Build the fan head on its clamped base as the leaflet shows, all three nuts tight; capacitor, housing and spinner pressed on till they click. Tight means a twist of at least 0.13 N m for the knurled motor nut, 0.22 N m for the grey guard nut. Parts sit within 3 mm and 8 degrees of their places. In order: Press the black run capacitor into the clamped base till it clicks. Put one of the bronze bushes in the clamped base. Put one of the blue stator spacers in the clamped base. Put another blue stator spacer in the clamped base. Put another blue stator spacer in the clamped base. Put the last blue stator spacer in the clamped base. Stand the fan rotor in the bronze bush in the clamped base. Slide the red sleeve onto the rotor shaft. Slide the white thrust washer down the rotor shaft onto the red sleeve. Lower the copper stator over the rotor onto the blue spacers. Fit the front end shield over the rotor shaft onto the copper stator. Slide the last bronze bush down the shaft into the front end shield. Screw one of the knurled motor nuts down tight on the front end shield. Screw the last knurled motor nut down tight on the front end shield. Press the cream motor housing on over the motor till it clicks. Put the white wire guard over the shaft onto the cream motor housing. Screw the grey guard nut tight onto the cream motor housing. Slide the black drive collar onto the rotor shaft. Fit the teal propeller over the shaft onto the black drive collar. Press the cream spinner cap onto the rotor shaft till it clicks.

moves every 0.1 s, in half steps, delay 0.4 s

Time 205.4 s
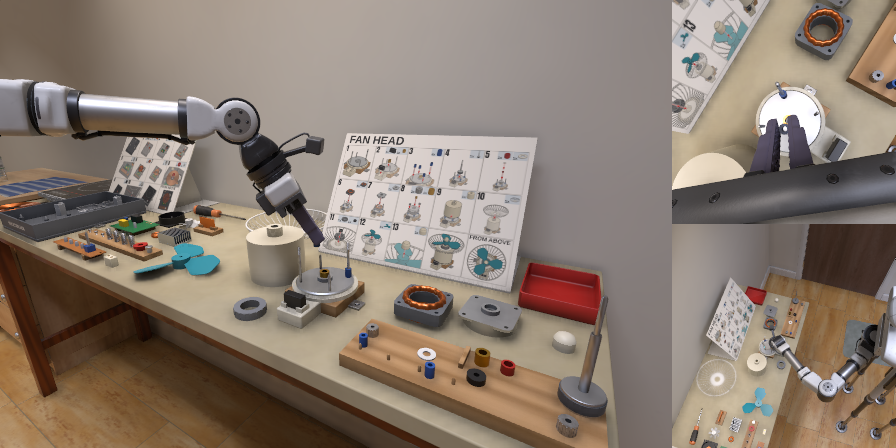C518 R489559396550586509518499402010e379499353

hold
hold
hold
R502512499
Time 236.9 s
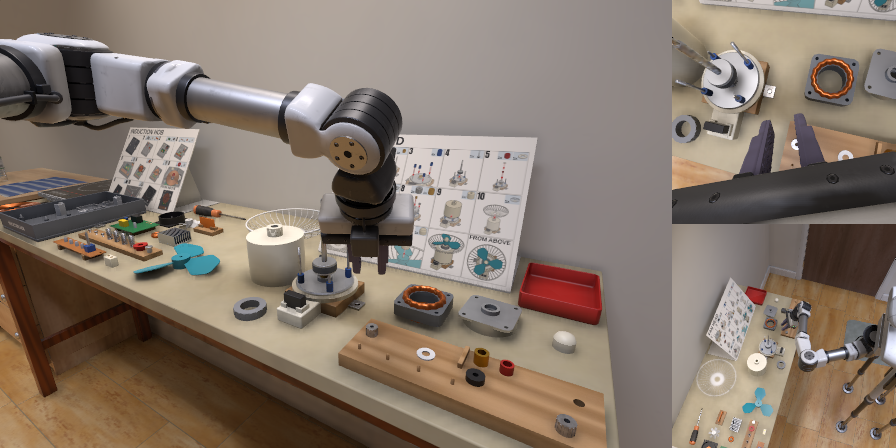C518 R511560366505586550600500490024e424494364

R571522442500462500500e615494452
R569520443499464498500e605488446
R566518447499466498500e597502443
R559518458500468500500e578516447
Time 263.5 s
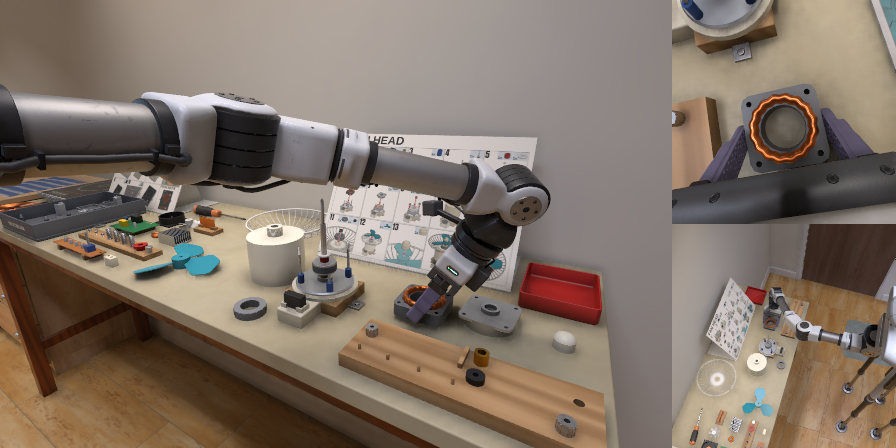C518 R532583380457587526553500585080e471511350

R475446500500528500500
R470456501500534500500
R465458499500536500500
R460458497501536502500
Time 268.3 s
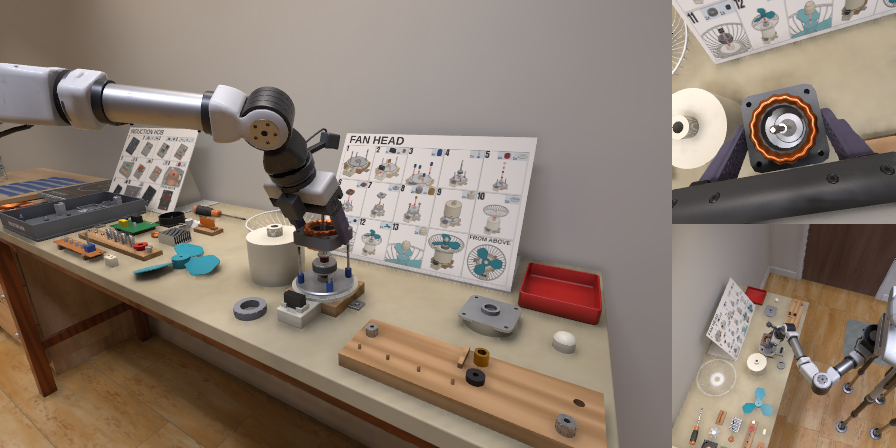C518 R492558396526587542585500447080e388496357

hold
hold
R500510500
R500526500
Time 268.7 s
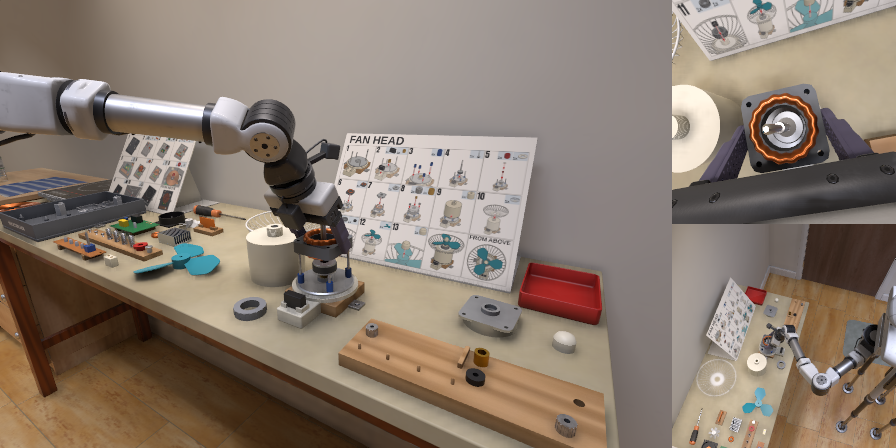C518 R492562395526587542585500447080e388498357

R499536498
R499536498
R499532498
R499524498
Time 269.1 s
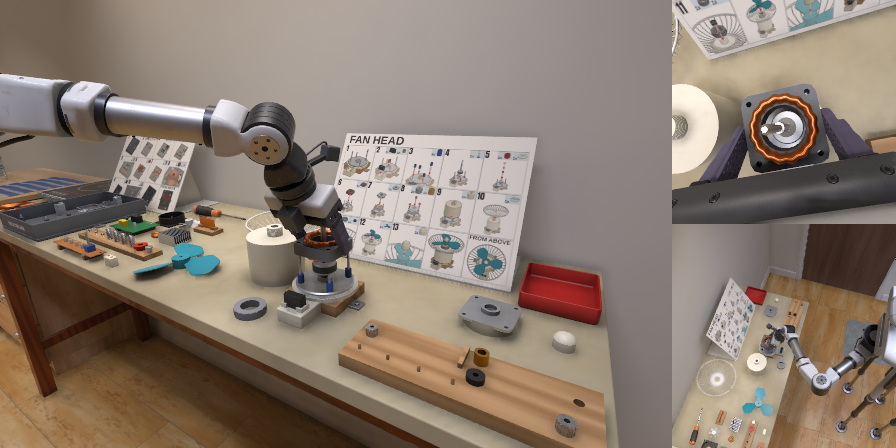C518 R492563395526587542585500447080e388498357

R499510498
hold
hold
R500500500500500500514
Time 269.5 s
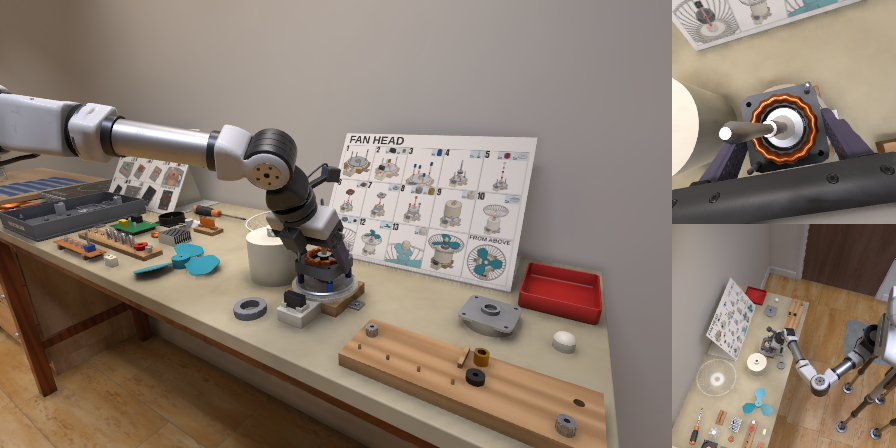C518 R492571395526587542585500447080e389503358

hold
hold
hold
hold
hold
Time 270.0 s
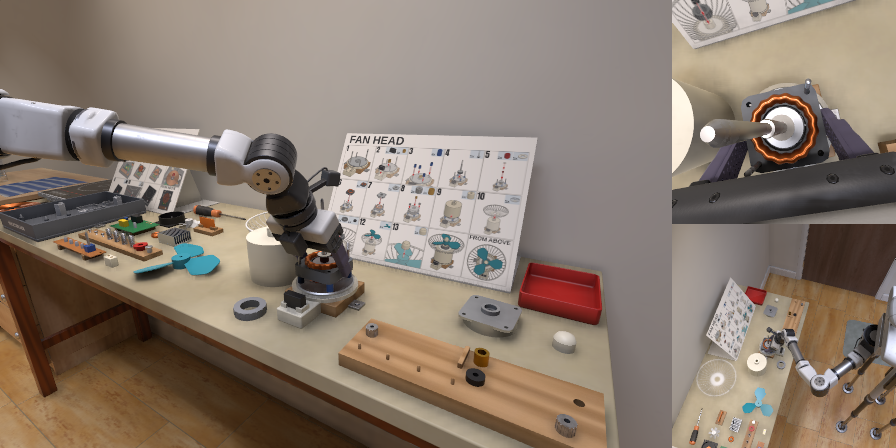C518 R492572395527587542585500447081e389504358

R497496495e498490501
R492486486
R480474468
R465466446
R472466429
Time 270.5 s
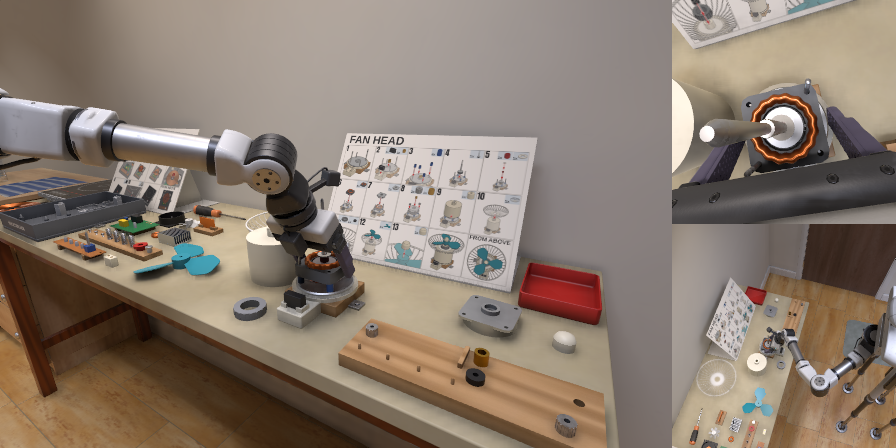C518 R492572395527587542585500447094e389504358

R498468419
R537480427500502500500
R576498448500504500500
R601512468498504501500e605508540
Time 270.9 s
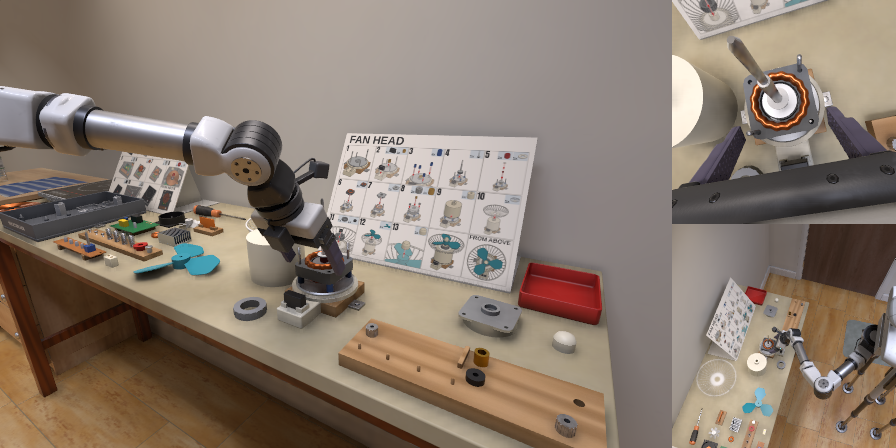C518 R486567387527587542585500447094e384500355

R610518475498504501500
R609518478500504500500
R609516478500504500500
R608516480500504500500
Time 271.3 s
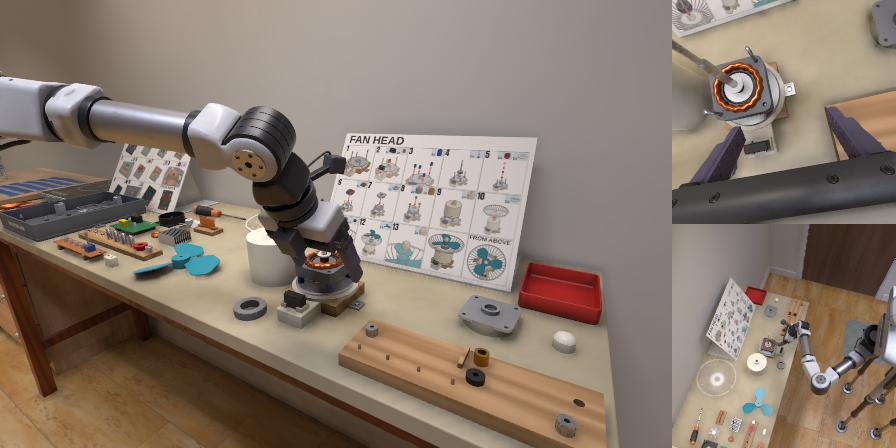C518 R497564373528586542584500446094e389499358

R608518480500504500500
R607518481502506499500
R606518484
R597518494500504500500
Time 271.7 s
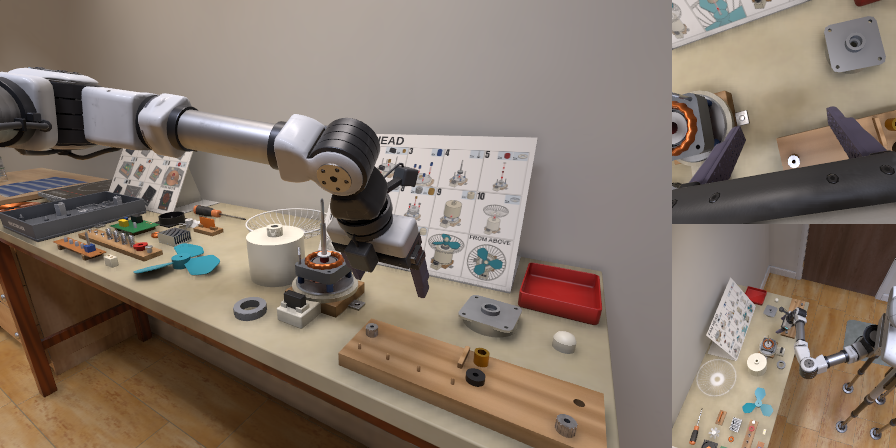C518 R520567369528587541582500443094e414502364

R584520506
R562518516501502497500
R540516521
R521510520
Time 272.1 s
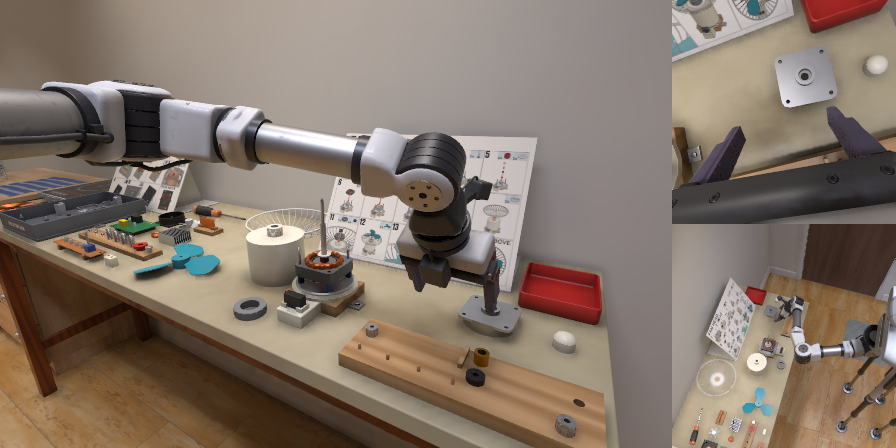C518 R543571365529587540581500441094e437506363

hold
R501500502500500500500
R500500500
hold
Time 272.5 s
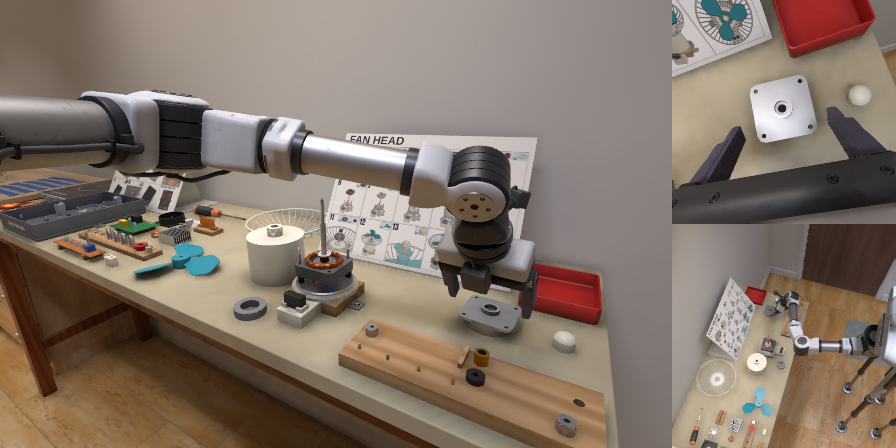C518 R555575369530587540580500440094e449510360

R502506503
R504516507
R507526512
R508530514
R508528514
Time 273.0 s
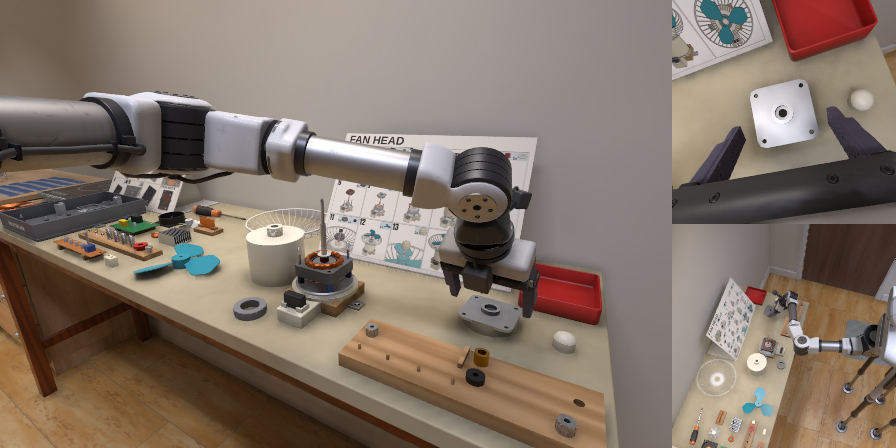C518 R555575369530587540580500440094e450510360

R510526513500498500500
R507520508
hold
hold
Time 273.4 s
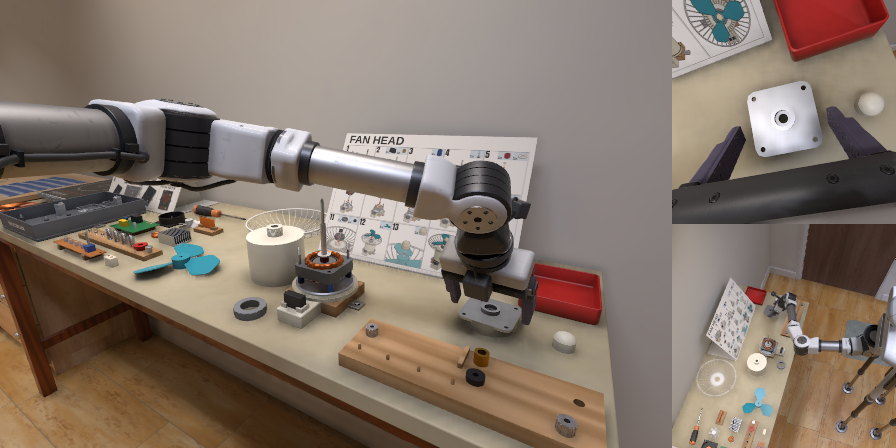C518 R557580372530587540580500440094e451513359

R498498501500500500460
R501500502500500500460
R501500502500500500460
R500500500500500500460
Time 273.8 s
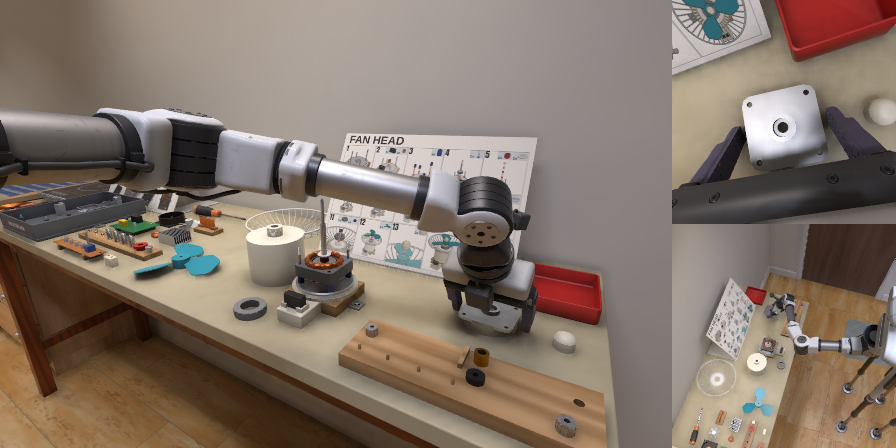C518 R558584373529587540581500441094e453515358

R500500500500500500490
R500500500500500500490
R500500500500500500490
hold
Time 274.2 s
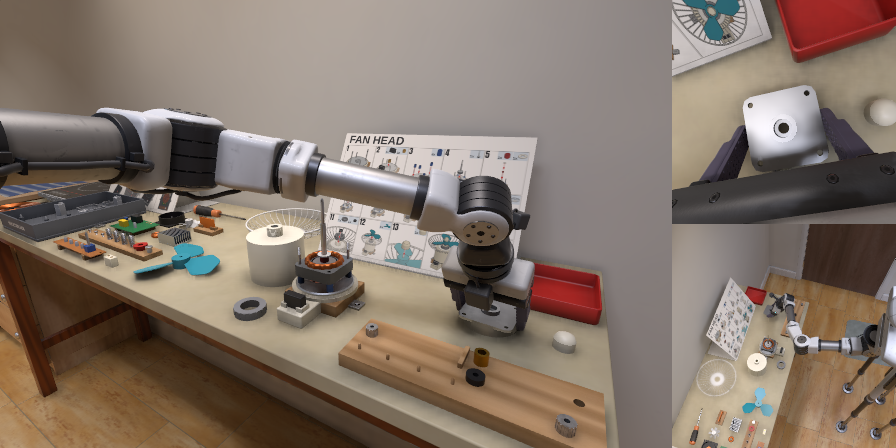C518 R558584374529587540581500441080e453515358

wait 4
R497484499
R491470500
R467458502
R442452503500498500500e443464521
R424446504
R414446502500498500500
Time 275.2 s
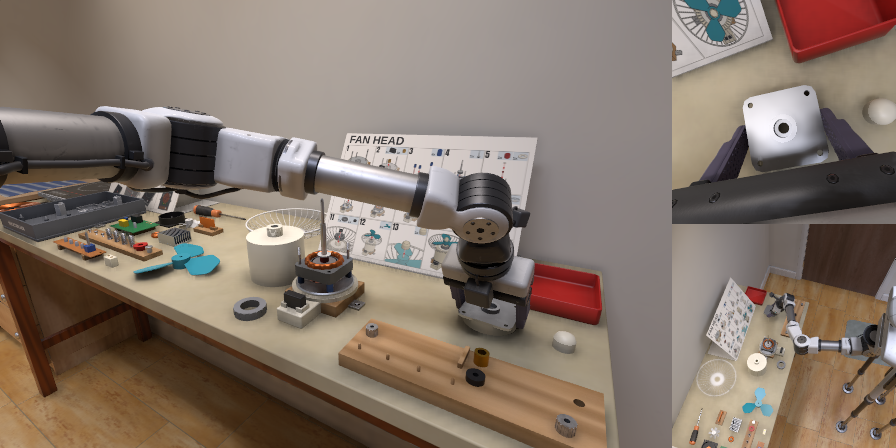C518 R558582374529587540581500441080e453514358

R411444504500496500500
R409444505
R408442504
R408444504498498501500
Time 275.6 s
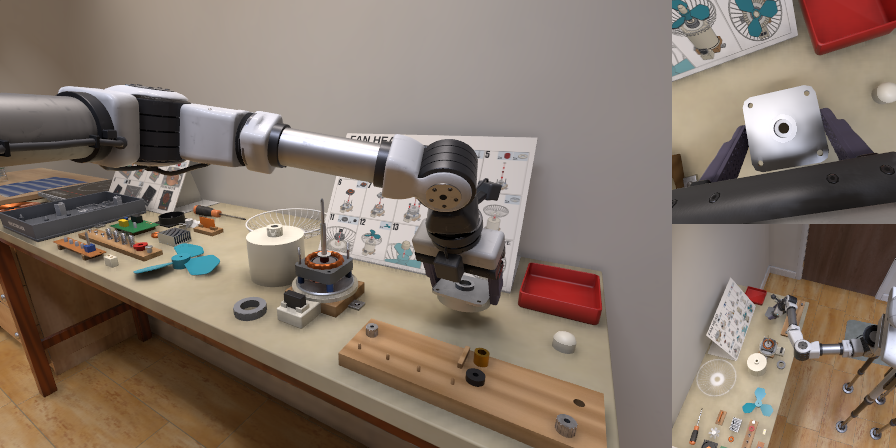C518 R545572374529587541581500441080e442508362

R409442505500496500500
R409444505500496500500
R411444504500496500500
R410444503
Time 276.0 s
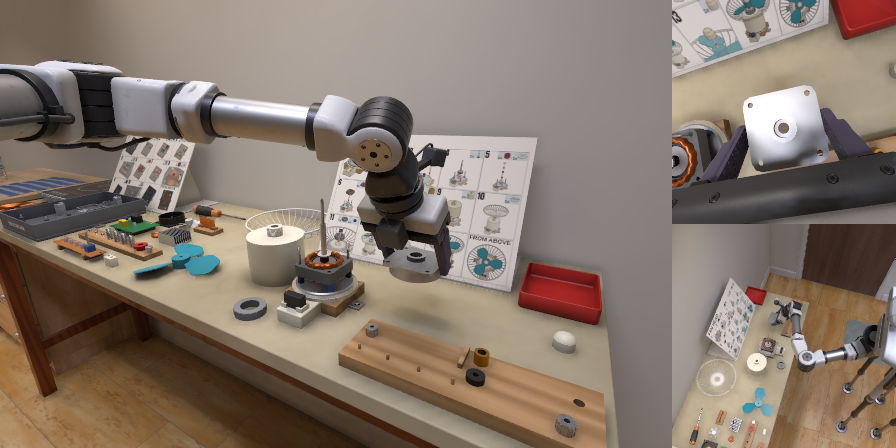C518 R525560375529586541582500443080e423500364

R408442504499498503500
R409444505499496503500
R418450505500496500500
R428460506
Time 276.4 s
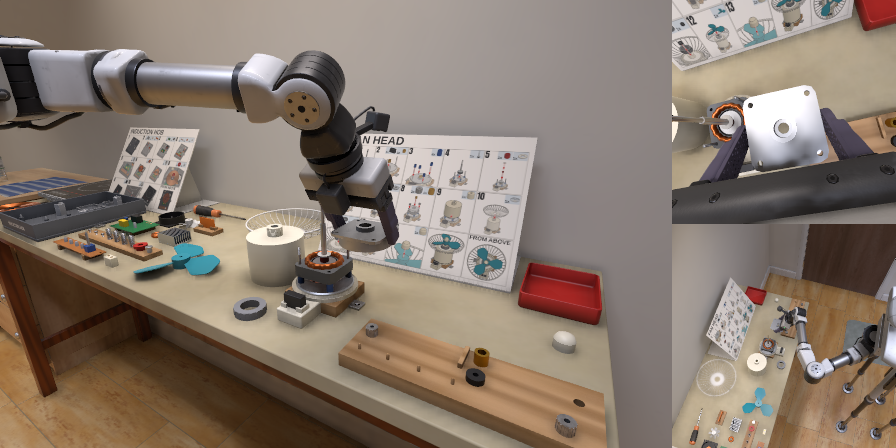C518 R506548375528586542584500445080e403493361

R449478511500498500500
R470494512
R488502507
hold
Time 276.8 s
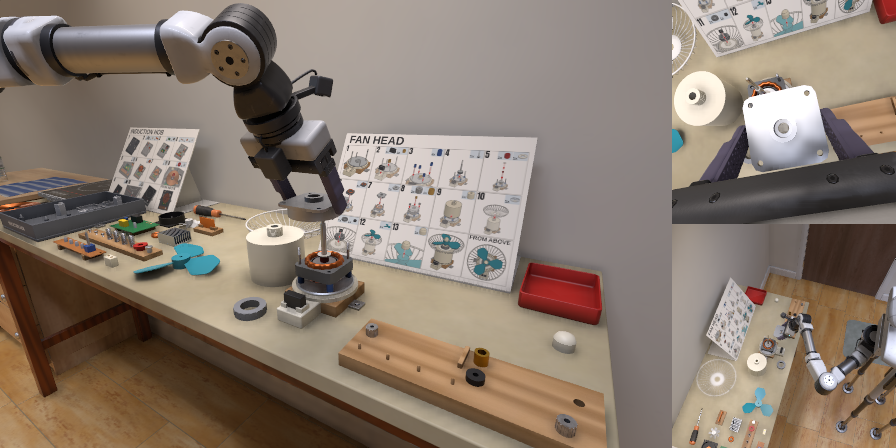C518 R488537376527586543585500447080e384488354

hold
R506498510
R514498524
R519498538
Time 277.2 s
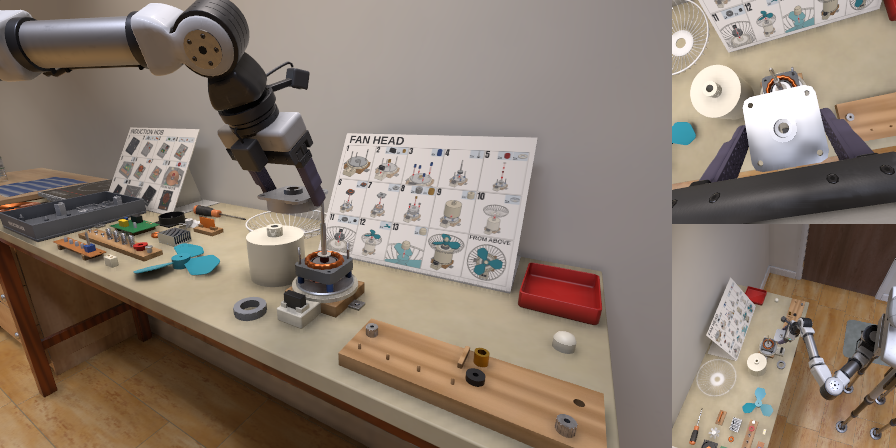C518 R482536378526587543585500447080e377487350

R522500543
R525498545
R526498547
R524504544
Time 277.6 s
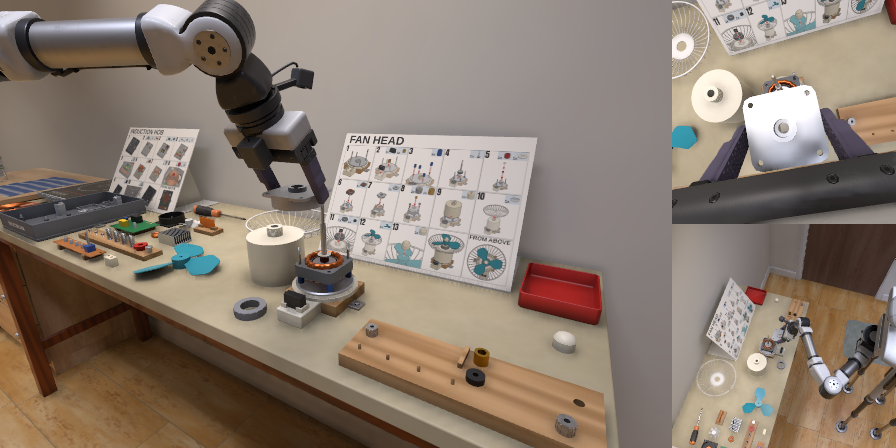C518 R484536381526587542585500447080e378487351

R520510539
R512516525
R505520509
R500522500
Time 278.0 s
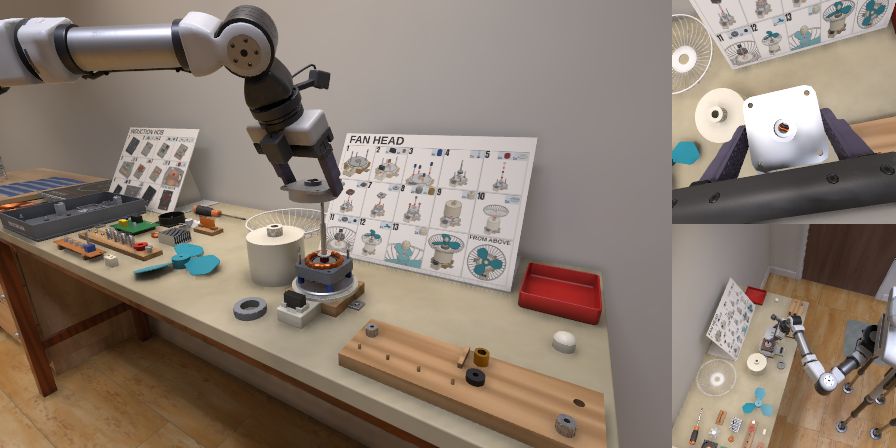C518 R489536391526587542585500447080e384488354

R499520498
R500520500497500502500
R500524500491500505500
R500532500489500509500
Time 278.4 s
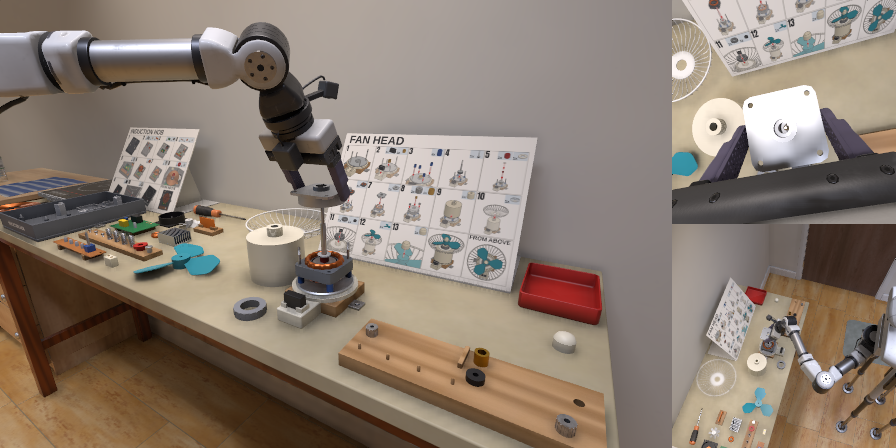C518 R492539395526587543585500447080e387490356

R500538500487500510500
R500534500486500508500
R500524500488500507500
R500516500481500511500
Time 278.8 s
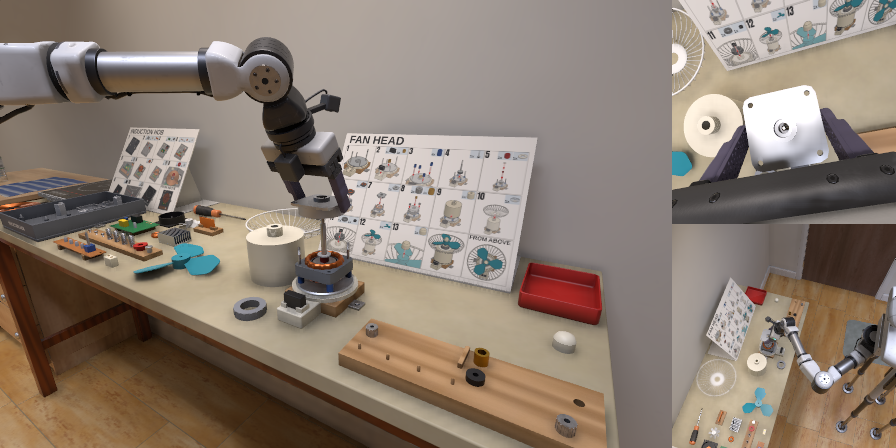C518 R492544396524589539585500447080e388492357

R500512500475500516500
R500508500482500513500
R499506498
R497504495
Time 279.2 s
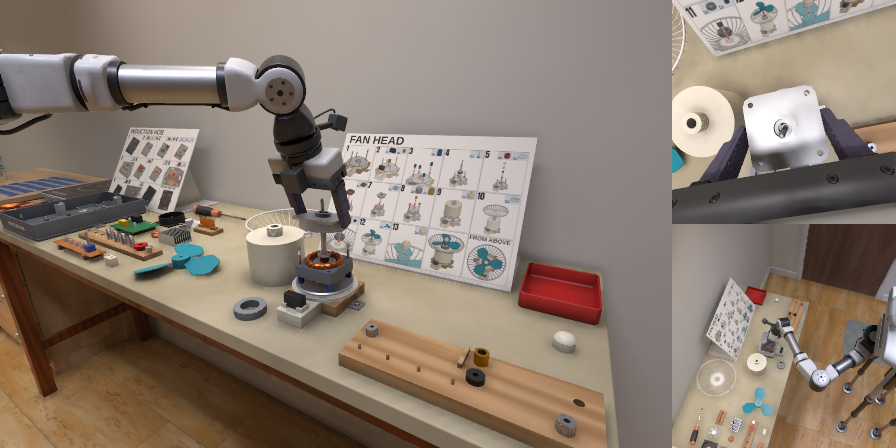C518 R492551395519594530585500447080e392494358

R495502491503500498500
R495502496514500492500
R498502501525500484500
R502506503532500480500
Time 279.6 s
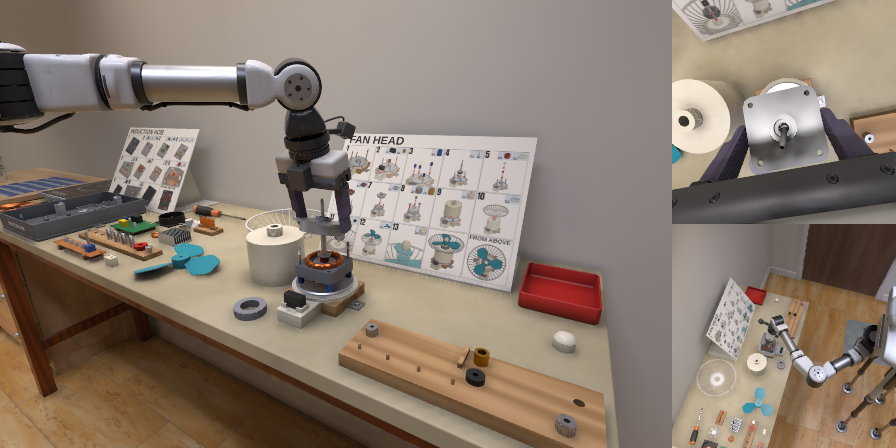C518 R492553395512597520585500447080e398494360

R505508504530500481500
R505504502520500487500
R503500501
hold
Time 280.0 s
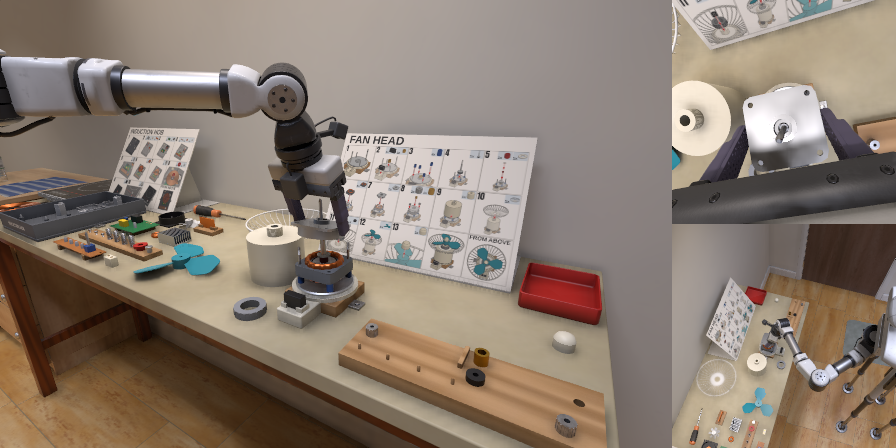C518 R491554395519593532585500448080e393495359

hold
R500514500
R500528500
R500534500
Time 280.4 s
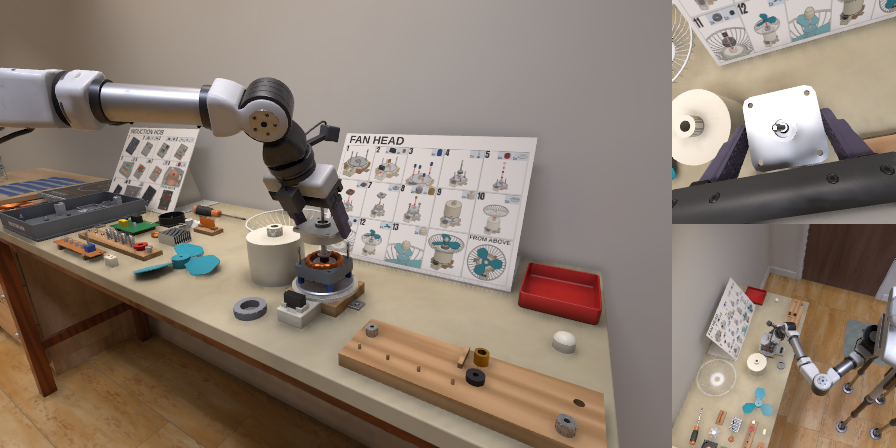C518 R492555395526586543585500448080e388497357

R500530500
R500518500
hold
hold
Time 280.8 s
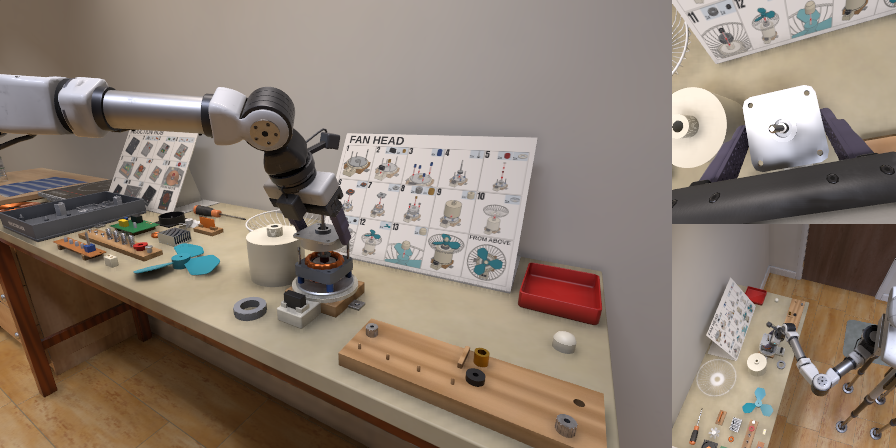C518 R492558395526587543585500448080e388499357

hold
R500504500
R500510500
R500514500
R499514498
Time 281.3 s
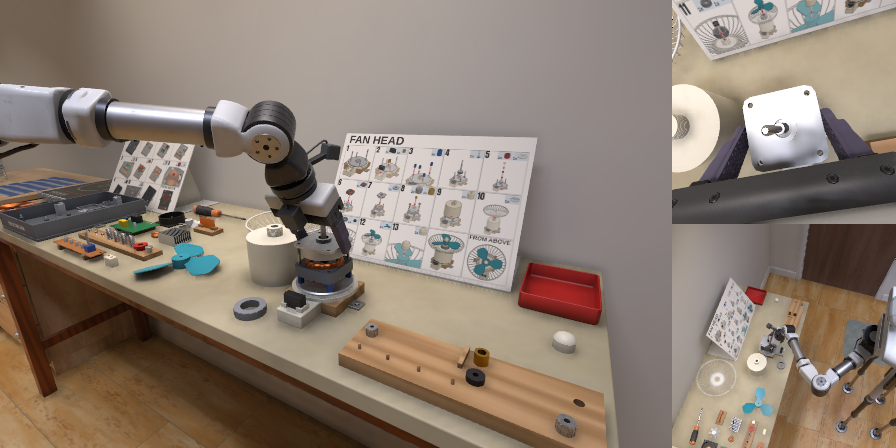C518 R492562396526587543585500448080e388501357

R499514498
R500514500
hold
R500502500
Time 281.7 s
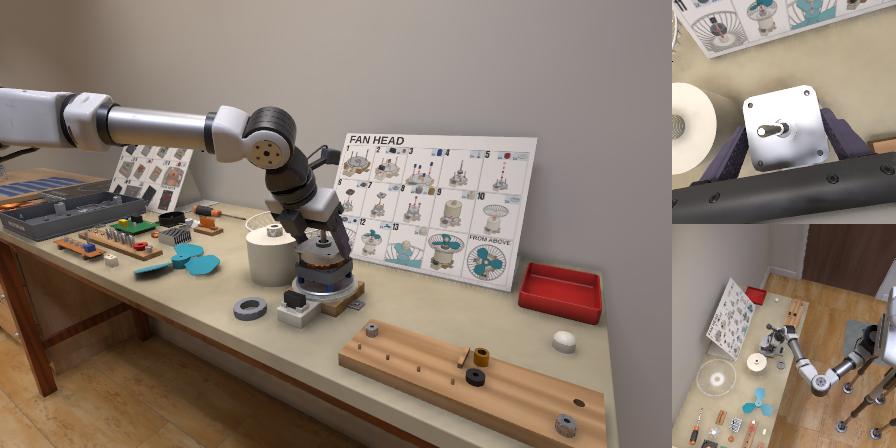C518 R492564396526587543585500448080e388502357

hold
hold
R500502500500500500514
hold
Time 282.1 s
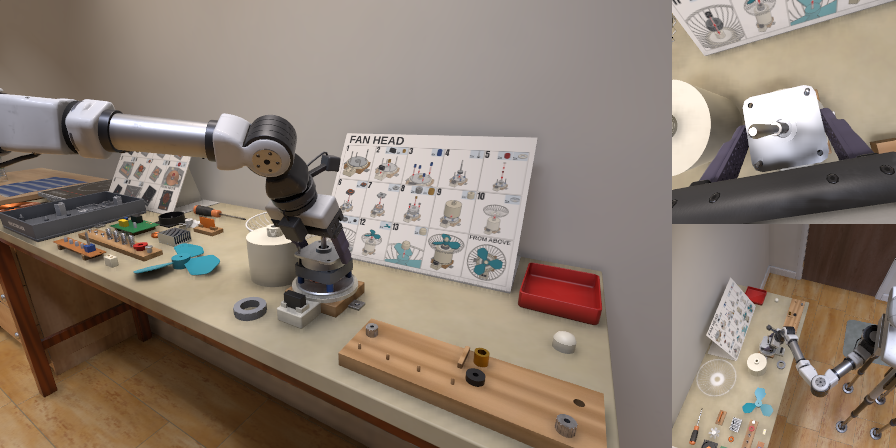C518 R492566396526587543585500448080e388504357

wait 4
R497492495
R493480488
R485468474
R480458456
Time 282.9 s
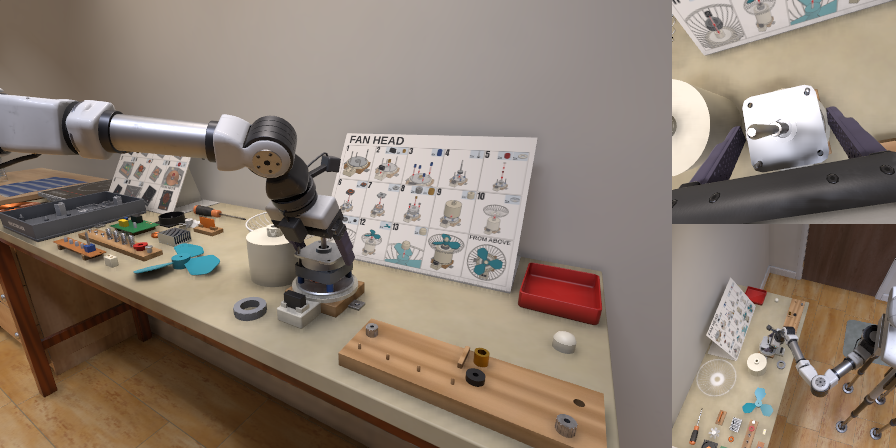C518 R492567396526587543585500448094e388504357

R488460445500506500495
R508474445500514500500
R528490448498524501486
R542502451498532501500
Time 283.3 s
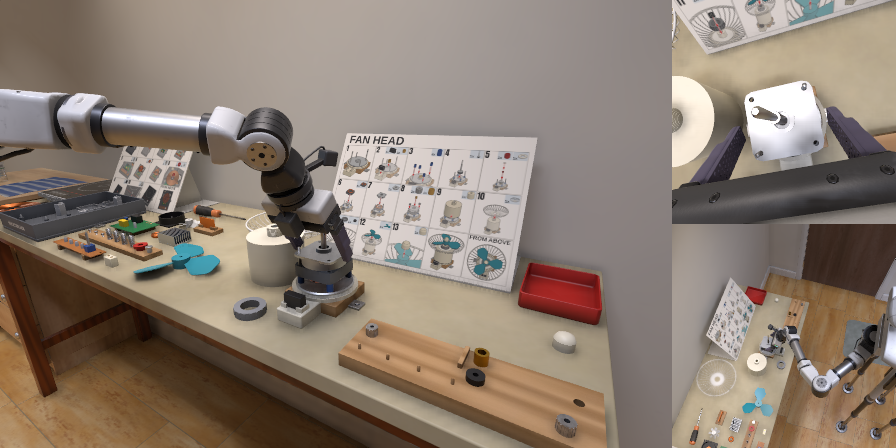C518 R490563393526587543585500448094e386502356

R549506452500536500486
R555510451500536500500
R558514449500536500491
R559514451500536500500e538502515
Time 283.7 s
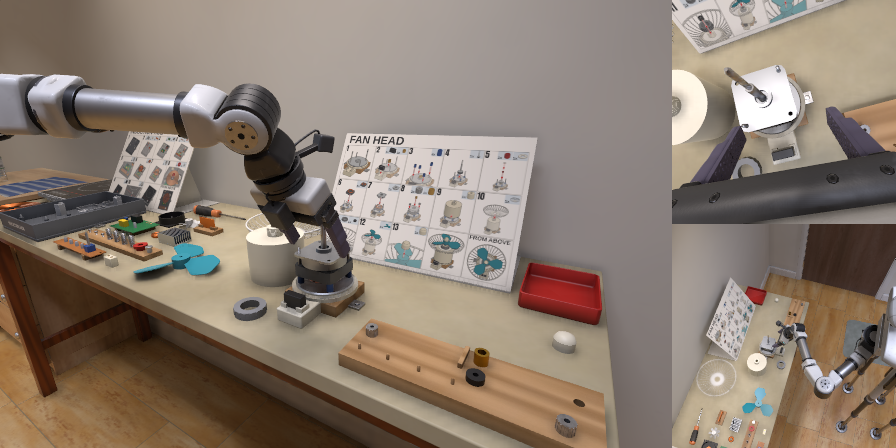C518 R491557381530587540580500440085e384499355

R560514448499538498491
R560512448500538500500
R558512449500538500491
R558514449500536500500
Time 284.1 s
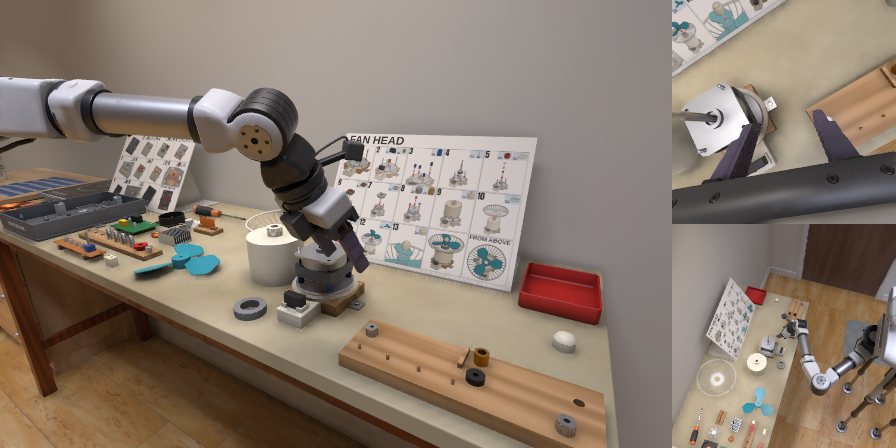C518 R503559371539587531561501421062e390500358

R558514449500536500491
R558514452500538500500
R555516455499538498491
R552520462499536498500
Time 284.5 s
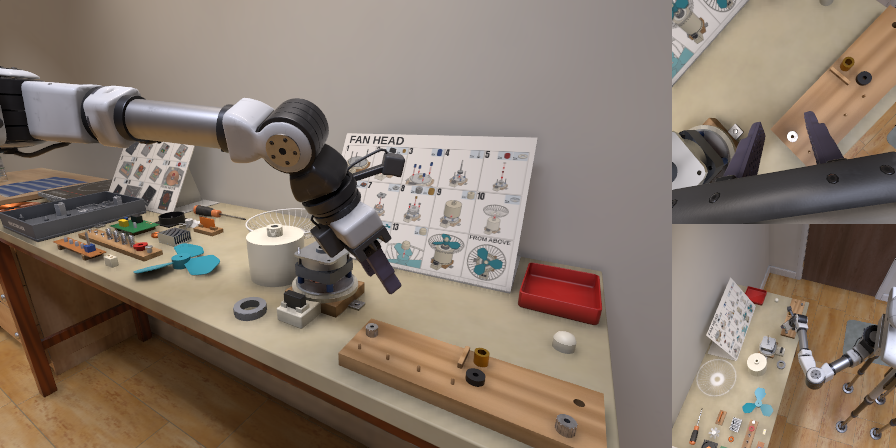C518 R515562360546587519537501407044e400501361

R550524467500528500500
R552530473500514500500
R548532480
R538528490500500500500
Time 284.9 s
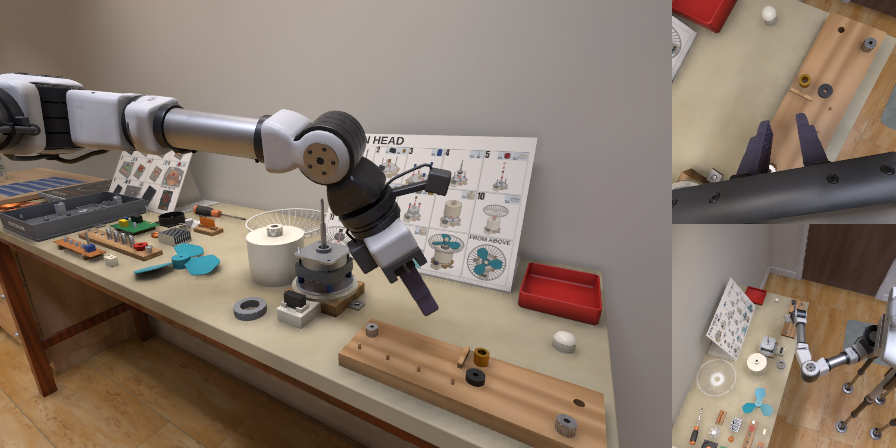C518 R528565350550587505510500401026e411504363

R521518497
R507508501
hold
R500500500
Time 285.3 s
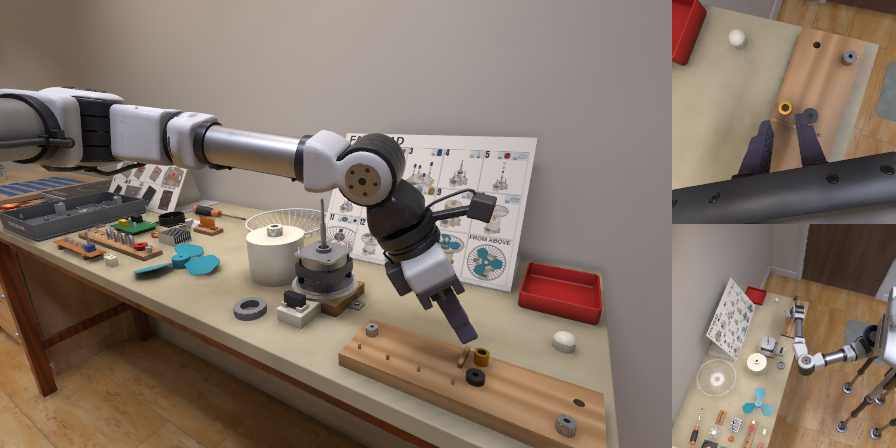C518 R538571344550587499497500400026e422508364

hold
R504506500
R509518500
R515526498
R515526498
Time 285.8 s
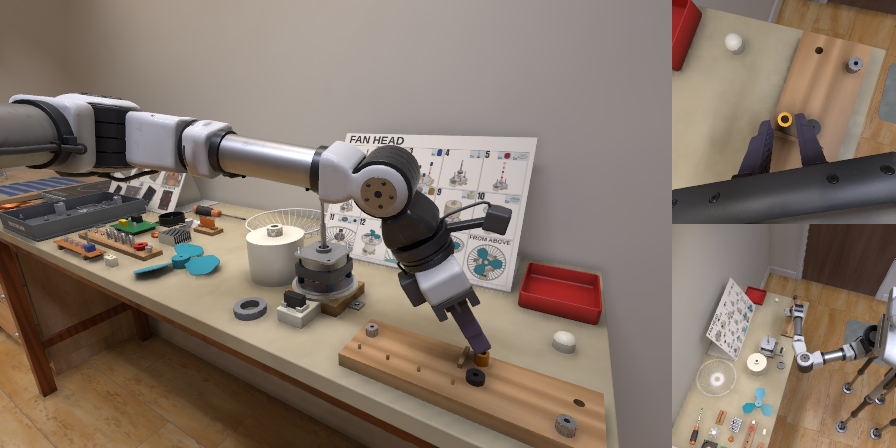C518 R541573343550587499497500400026e425510364

R512518498
hold
R501502502
R500500500500500500474
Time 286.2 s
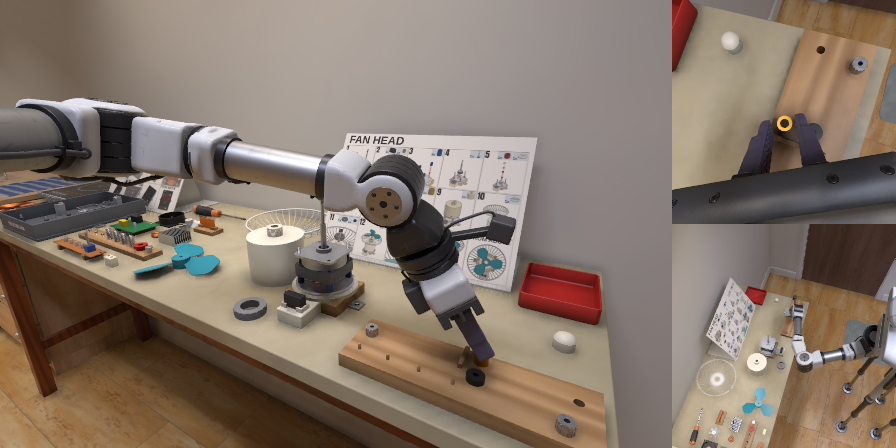C518 R543577343550587499497500400026e427511364

R500500500
R500500500
hold
hold
